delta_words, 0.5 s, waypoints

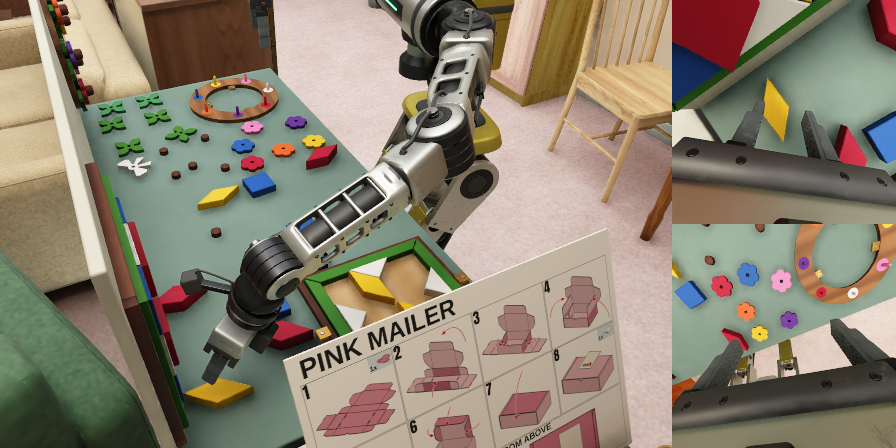R -173 480 1230, 0 100 0, -26 0 97, 110. L -164 663 465, -43 90 -1, 31 16 94, 47. Base. Camera 731, 0 65 76, 100 0 0

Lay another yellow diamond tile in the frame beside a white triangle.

R right 0 L left 13 down 17 near 11 ccw 3 tipleft 3 B500500500
